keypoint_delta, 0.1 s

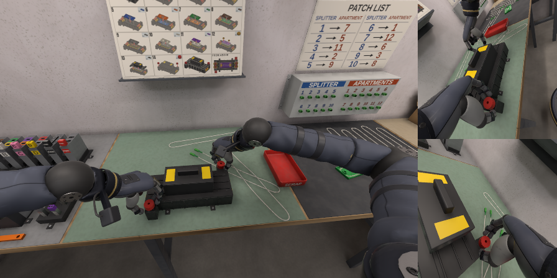R 45 448 420, 0 100 0, -60 0 80, 31, tips 15 24 124, 23 70 125, 7 70 125, -10 41 66, -21 39 59. L -173 449 261, -1 100 -1, -67 -1 -74, 32, tips 15 -24 124, 24 -70 125, 6 -71 125, -10 -40 65, -21 -39 59. Base. Head -20 39. Camera 519, 0 62 78, 100 0 0

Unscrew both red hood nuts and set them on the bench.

R499500501489501488512501511t500500500i500500500m500499500r500500500l500500500 L499500501487499510513499492t500500500i500500500m500500500r500500500l501500500 B500500500
